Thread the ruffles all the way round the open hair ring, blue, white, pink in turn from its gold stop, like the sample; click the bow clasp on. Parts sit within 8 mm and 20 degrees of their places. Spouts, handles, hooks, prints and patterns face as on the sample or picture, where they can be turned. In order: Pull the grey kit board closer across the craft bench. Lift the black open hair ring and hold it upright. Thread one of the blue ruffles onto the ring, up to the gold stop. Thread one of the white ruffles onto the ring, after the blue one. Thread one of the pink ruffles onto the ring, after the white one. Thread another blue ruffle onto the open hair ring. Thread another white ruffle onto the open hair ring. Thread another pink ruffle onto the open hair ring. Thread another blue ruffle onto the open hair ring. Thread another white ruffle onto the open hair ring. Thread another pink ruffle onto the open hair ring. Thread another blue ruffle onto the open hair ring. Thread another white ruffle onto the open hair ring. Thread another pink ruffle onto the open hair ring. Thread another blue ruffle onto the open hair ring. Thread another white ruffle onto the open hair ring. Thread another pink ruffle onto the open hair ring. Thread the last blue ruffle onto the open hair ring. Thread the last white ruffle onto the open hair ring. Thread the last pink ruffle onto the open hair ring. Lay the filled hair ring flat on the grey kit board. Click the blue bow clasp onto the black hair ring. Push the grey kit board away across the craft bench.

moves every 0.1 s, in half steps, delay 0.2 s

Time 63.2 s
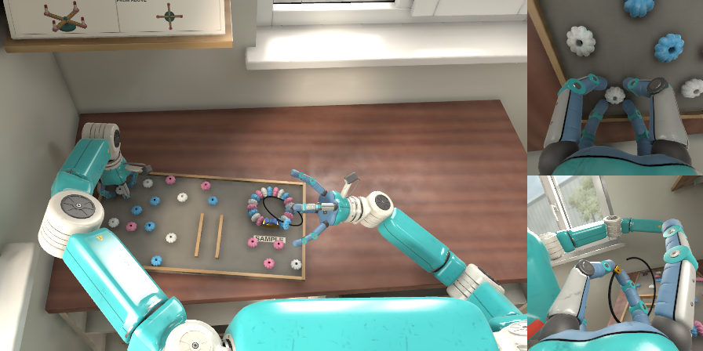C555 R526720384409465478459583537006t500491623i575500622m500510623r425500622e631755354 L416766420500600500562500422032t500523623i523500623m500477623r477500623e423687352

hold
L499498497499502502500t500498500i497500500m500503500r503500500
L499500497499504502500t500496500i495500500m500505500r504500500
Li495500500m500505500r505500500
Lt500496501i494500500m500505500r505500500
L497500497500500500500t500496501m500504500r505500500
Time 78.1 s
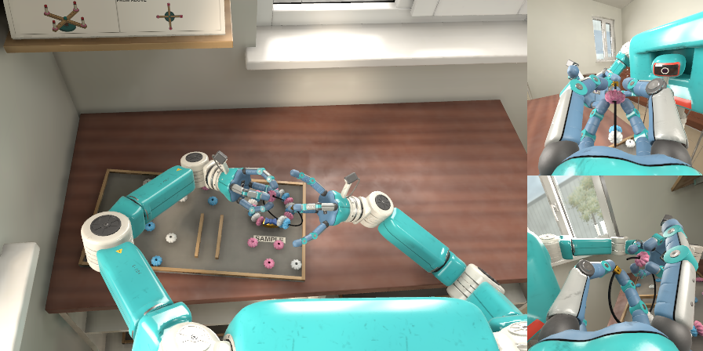C555 R526720384409465478459583537006t500491623i575500622m500510623r425500622e631755354 L511721392583472452446436446030t500523623i522500624m500479623r480500623e432714358

L391514531525496547500i500500499r499500500e476438495
L381520520530494560500e466434487
L378526512531494565500e465434480
L379528508531494567500e468432474
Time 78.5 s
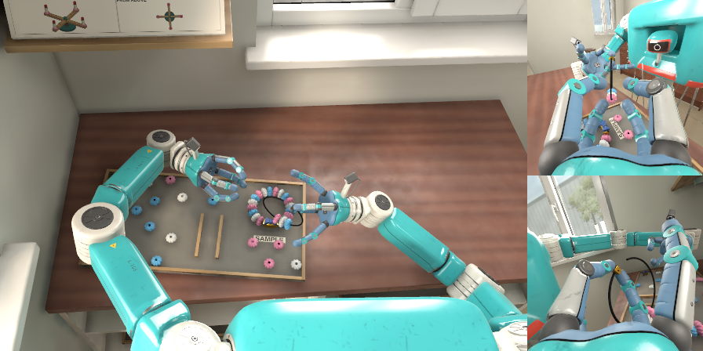C555 R526720384409465478459583537006t500491623i575500622m500510623r425500622e631755354 L487726400587509452470432433032t500523623i523500623m500477623r477500623e427703357

L379530508530494569500
L379530508532494568500
L380530506532496568500
L385532506531494567500
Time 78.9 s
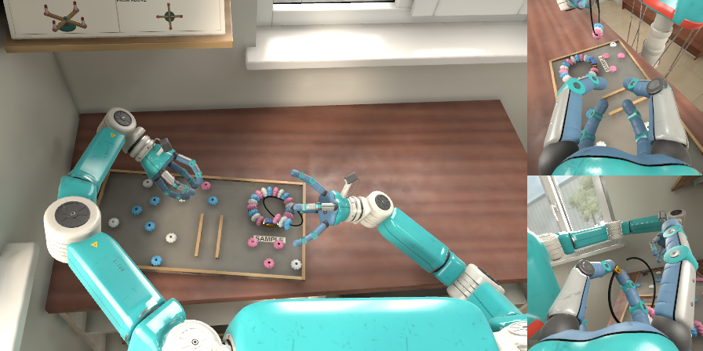C555 R526720384409465478459583537006t500491623i575500622m500510623r425500622e631755354 L460734403572560464506443418032t500523623i523500623m500477623r477500623e421690350

L394536506531494567500e476458462
L408548504532494570500
L430560503532494570500
L456558504526496558500
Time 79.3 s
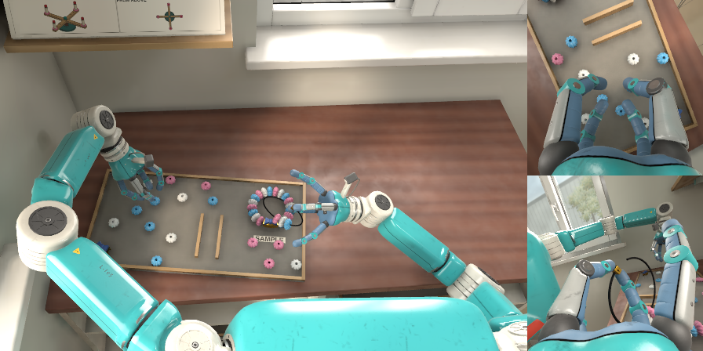C555 R526720384409465478459583537006t500491623i575500622m500510623r425500622e631755354 L438742404539590481529469409032t500523623i523500623m500477623r477500623e416683344

L477546502520496542500
L491530500512498526500
hold
L501500498501500503500
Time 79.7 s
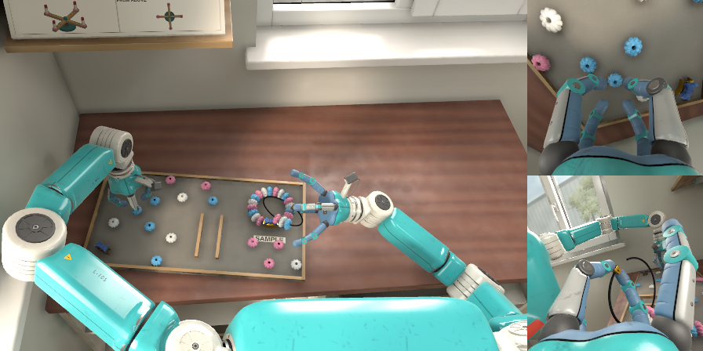C555 R526720384409465478459583537006t500491623i575500622m500510623r425500622e631755354 L429755406501600500538499408032t500523623i523500623m500477623r477500623e413680338

hold
hold
hold
L499510497
L498524499
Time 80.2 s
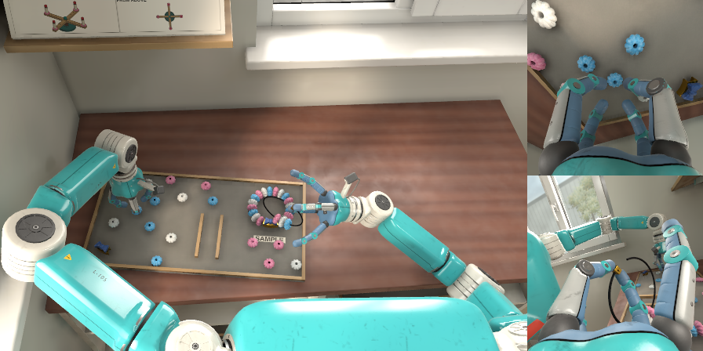C555 R526720384409465478459583537006t500491623i575500622m500510623r425500622e631755354 L429755406499600500538500408032t500523623i523500623m500477623r477500623e413680338

L498532499
L500534500
L501530498
L501524498t500495500i497500500m500505500r504500500
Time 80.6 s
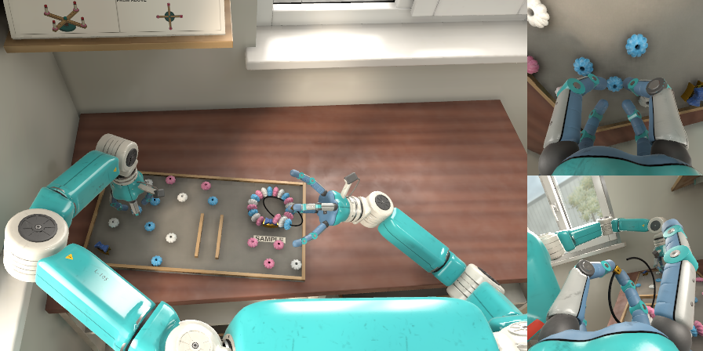C555 R526720384409465478459583537006t500491623i575500622m500510623r425500622e631755354 L429760406499600500538500408032t500523623i523500623m500477623r477500623e413682339

L499514497i496500500m500506500r505500500
L500504500t500494500i496500500m500506500r505500500
Li496500500r505500500
Lt500498499i499500500m500503499r502500499
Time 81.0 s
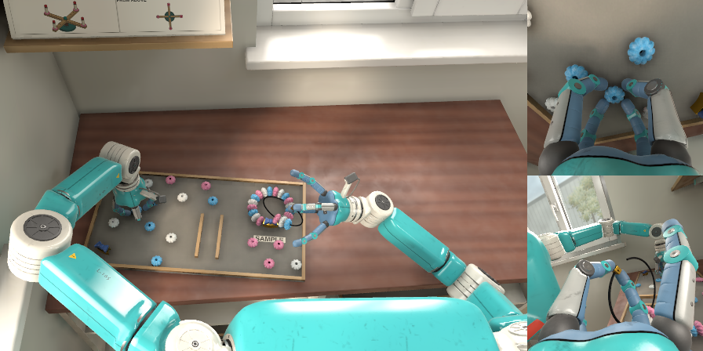C555 R526720384409465478459583537006t500491623i575500622m500510623r425500622e631755354 L429766405499600500538500408027t500520624i521500623m500480624r480500623e413684340

Lt500494497i494500497m500508496r506500497
L498498499501500498500i493500497m500509496r507500497
L498478499497500492500
L503452499492502483500
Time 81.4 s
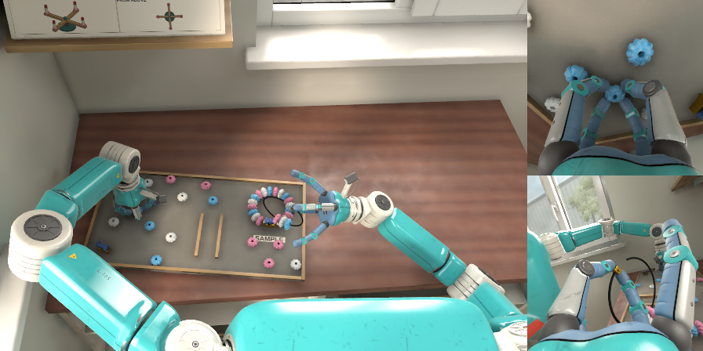C555 R526720384409465478459583537006t500491623i575500622m500510623r425500622e631755354 L429766405500600500538500408022t500519623i518500623m500483623r483500623e413685340

L529422496486504467500
L555406490481504456500e507484508
L583410488478504452500e514484517
L603422486476506451500
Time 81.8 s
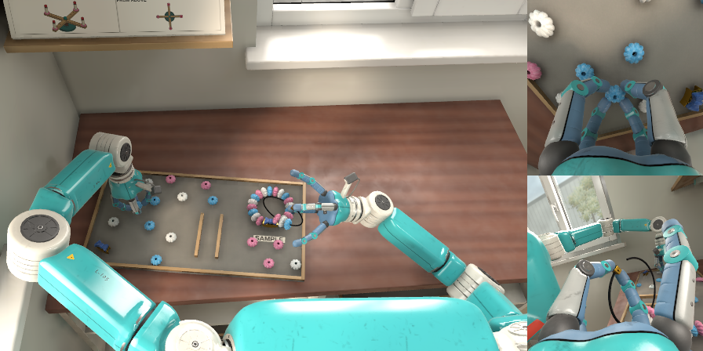C555 R526720384409465478459583537006t500491623i575500622m500510623r425500622e631755354 L433754405518598492535486408022t500518623i518500622m500483623r483500623e414682340

L611430485478506452500
L609432484478504452500
L610432482478504452500
L611432483477504450500e518510524
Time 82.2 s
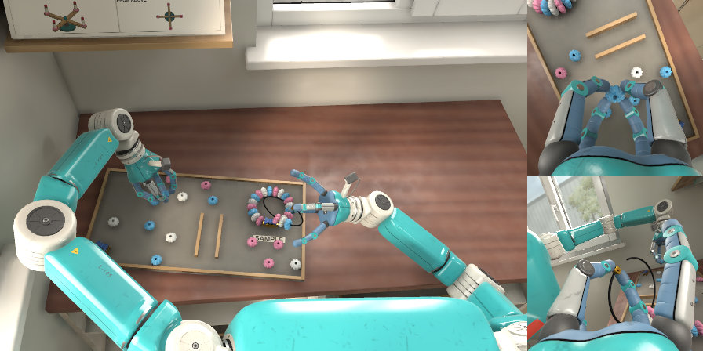C555 R526720384409465478459583537006t500491623i575500622m500510623r425500622e631755354 L456737402550583475522460411022t500518623i518500622m500483623r483500623e417682345

L611434483479504451500
L611432483478504452500
L612434481478506452500
L612436481479506451500e521526525
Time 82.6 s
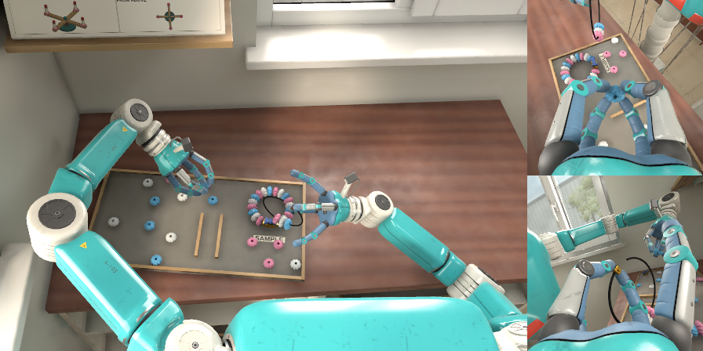C555 R526720384409465478459583537006t500491623i575500622m500510623r425500622e631755354 L480722398574555462502442419022t500518623i518500622m500483623r483500623e421685350

L615450472477504450500e521534525
L612468462476504451500e518548519
L597494457480504458500e517558517
L576518460485502466500e515560511
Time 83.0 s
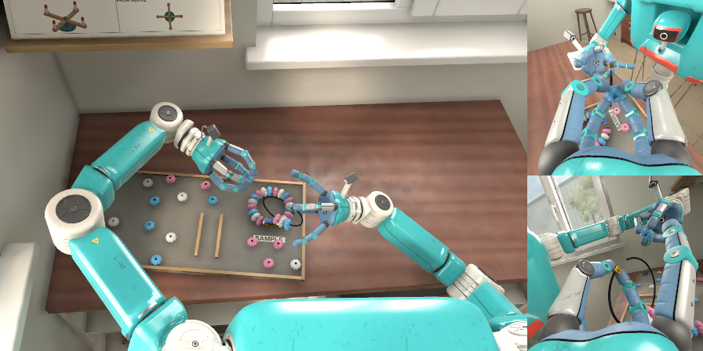C555 R526720384409465478459583537006t500491623i575500622m500510623r425500622e631755354 L505710393586518452476433430022t500518623i518500622m500483623r483500623e426693356

L548530474491500481500
L522532486
L507520494
L501506498
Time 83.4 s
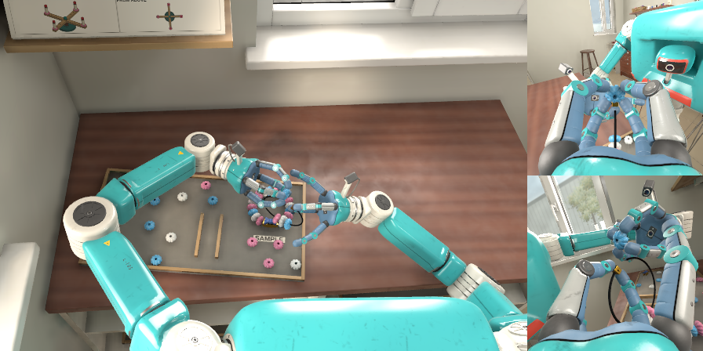C555 R526720384409465478459583537006t500491623i575500622m500510623r425500622e631755354 L519713387587496451461433437022t500518623i518500622m500483623r483500623e428702357

hold
L501498498
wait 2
L499504497502500501500
L501512498503500503500
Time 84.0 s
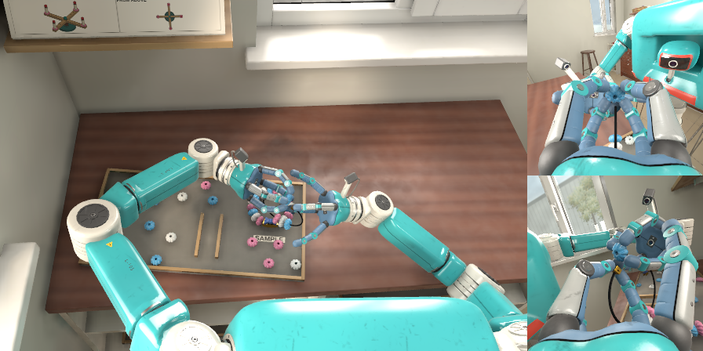C555 R526720384409465478459583537006t500491623i575500622m500510623r425500622e631755354 L520715386587496451461433437022t500518623i518500622m500483623r483500623e429703358

L500514500502500505500
L498510499503500503500
L498504499
L497500501
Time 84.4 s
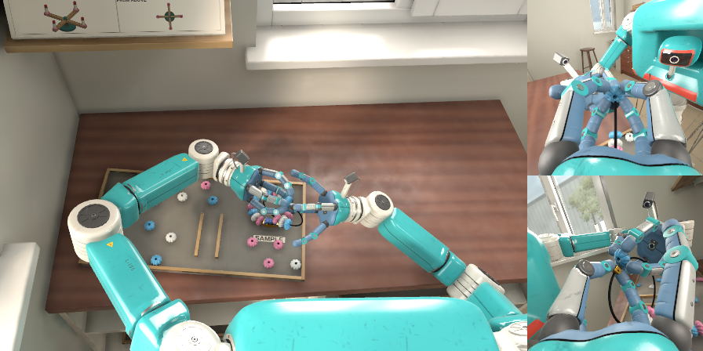C555 R526720384409465478459583537006t500491623i575500622m500510623r425500622e631755354 L520718387587499451463433436022t500518623i518500622m500483623r483500623e429704358

L496498500
L493498501498500499500
L490498502497500497500
L489498504495500491500i494501498m500507497r506501497
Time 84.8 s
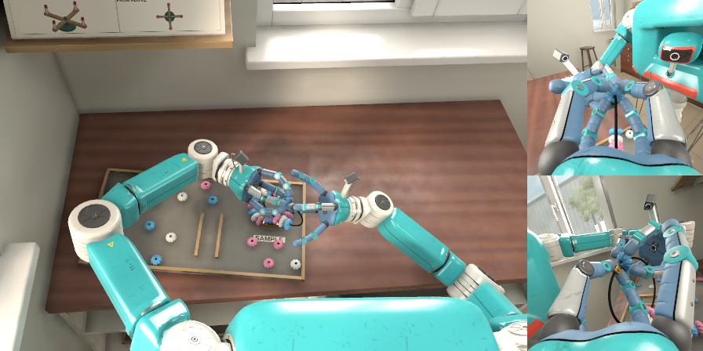C555 R526720384409465478459583537006t500491623i575500622m500510623r425500622e631755354 L519719387587499451463433436022t500518623i518500622m500483623r483500623e429704358

L489500506493502486500
L489502506489502482500
L489502506486502478500
L489504504487502476500e513534501
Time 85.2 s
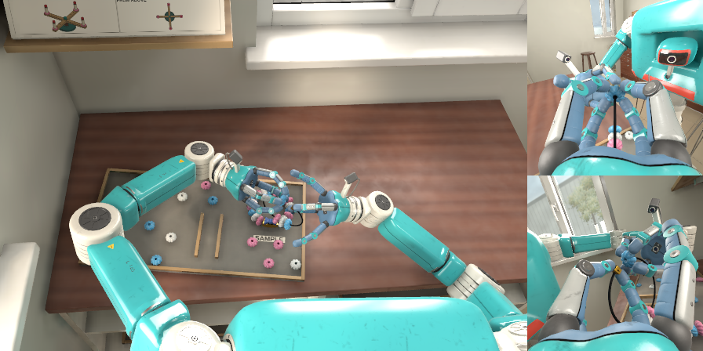C555 R526720384409465478459583537006t500491623i575500622m500510623r425500622e631755354 L517719388586492450458433438022t500518623i518500623m500483623r483500623e429707357

L491504505490500480500
L495502502493500486500
Li494501497m501507497r506501497
L499498497499500497500
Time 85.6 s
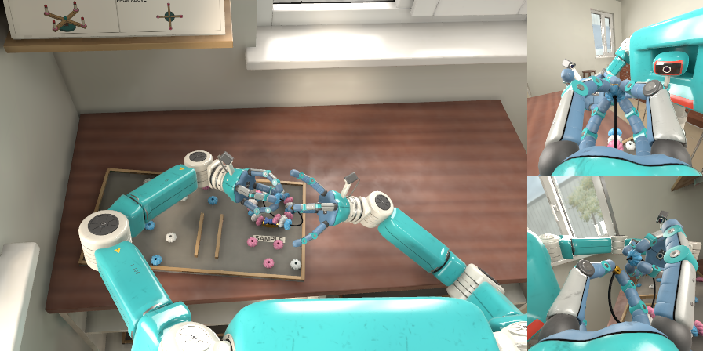C555 R526720384409465478459583537006t500491623i575500622m500510623r425500622e631755354 L515720390583474451447435445022t500518623i518500623m500483623r483500622e432714358

hold
hold
Lt500496498i495501498m501505498r504501498
L500498500t500499499i498500499m500502499r502500499
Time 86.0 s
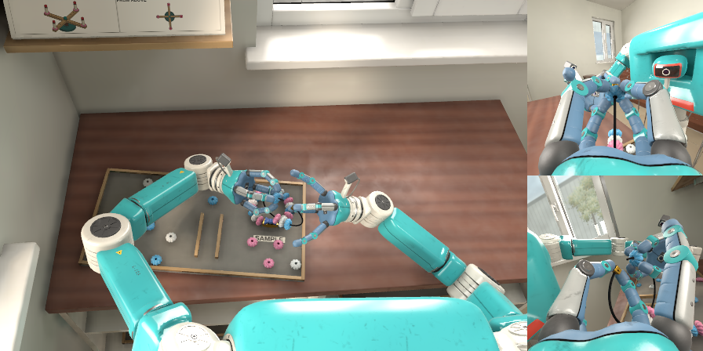C555 R526720384409465478459583537006t500491623i575500622m500510623r425500622e631755354 L514720390582470452445436446022t500518623i518500622m500483623r483500622e432715357

Lt500501500i501500500m500499500r499500500
L497498501t500502500i502500500m500498500r498500500
L486500507t500503500i503500500m500497500r497500500
L469504514501500503500t500503500i503500500m500497500r497500500
L445504529506500511500i501500500m500497500
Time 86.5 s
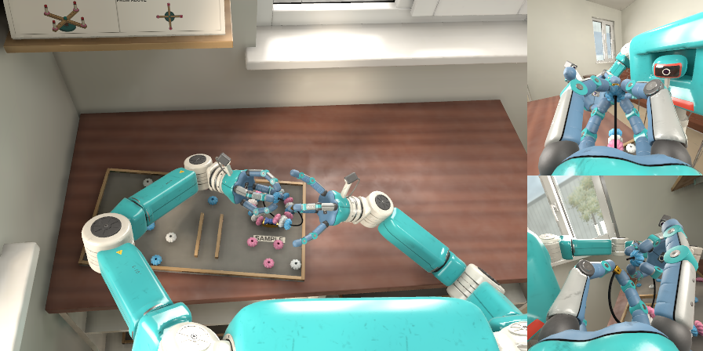C555 R526720384409465478459583537006t500491623i575500622m500510623r425500622e631755354 L514720390582470452445436446025t500520623i520500623m500481623r481500623e432716357

L422504539512498521500i501500500m500497500r498500500
L402508530520496538500e476444495
L389516515526492554500e456428480
L385520500529490562500i501500501r499500501e446424464
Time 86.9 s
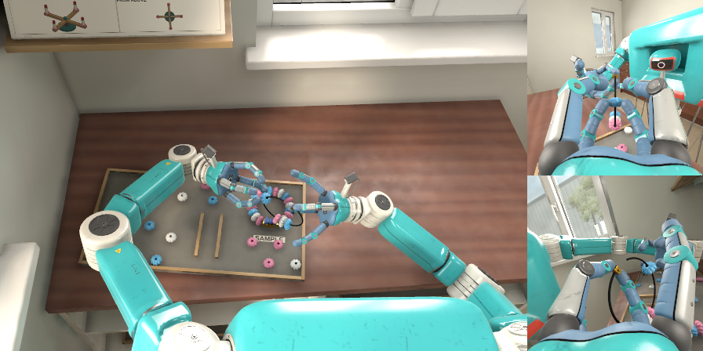C555 R526720384409465478459583537006t500491623i575500622m500510623r425500622e631755354 L503722396585479451451435443031t500523623i522500623m500478623r478500623e431713358

L387524492529490566500e448428456
L388524490529488566500e451428449
L388524490529488566500
L389526488531490567500
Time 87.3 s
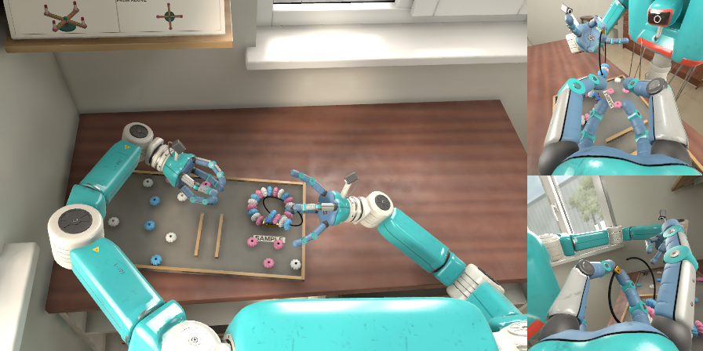C555 R526720384409465478459583537006t500491623i575500622m500510623r425500622e631755354 L478728398586527457485433427032t500523623i523500623m500477623r477500623e421697351

L391528489531490567500
L392528490531488567500
L394528491529488566500
L398532492527490565500
